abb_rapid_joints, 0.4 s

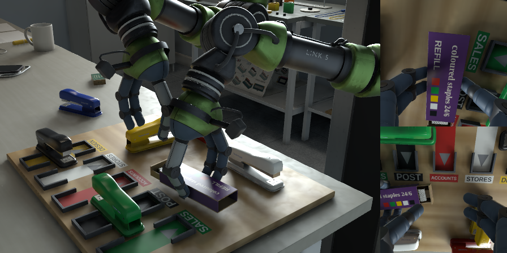R joints -9 13 101 42 -107 107, 517 -82 856, 0 0 -100, 13 -99 0, 57, tips 0 -38 145, 12 36 146, -12 36 146. L joints -29 4 102 -23 -75 -144, 500 36 794, -2 1 -100, 99 14 -2, 41, tips 0 30 145, 12 -28 146, -12 -28 147. Torso joints 588. Camera 873 525 1160, -54 -74 -40, -80 59 -1
T_ROB_R: MoveAbsJ [-8.8,13.0,101.4,42.5,-107.4,107.0], vmax, fine, tool0;
T_ROB_R: g_MoveTo 57.4;
T_ROB_R: Set_thumb [0.0,-38.0,145.1];
T_ROB_R: Set_index [11.5,36.5,146.2];
T_ROB_R: Set_middle [-11.5,36.5,146.2];
T_ROB_L: MoveAbsJ [-29.0,3.9,102.5,-23.3,-74.8,-143.6], vmax, fine, tool0;
T_ROB_L: g_MoveTo 40.7;
T_ROB_L: Set_thumb [0.0,29.9,145.1];
T_ROB_L: Set_index [11.5,-27.9,146.3];
T_ROB_L: Set_middle [-11.5,-28.0,146.5];
Set_torso [588.1];

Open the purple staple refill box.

T_ROB_R: g_MoveTo 57.3;
T_ROB_R: Set_thumb [0.0,-38.4,145.0];
T_ROB_R: Set_index [11.5,36.6,146.2];
T_ROB_R: Set_middle [-11.5,36.6,146.2];
T_ROB_L: MoveAbsJ [-29.2,3.7,100.2,-23.7,-72.6,-142.5], vmax, fine, tool0;
T_ROB_L: g_MoveTo 26.0;
T_ROB_L: Set_thumb [0.0,19.4,143.0];
T_ROB_L: Set_index [11.5,-19.4,144.2];
T_ROB_L: Set_middle [-11.5,-19.3,144.6];
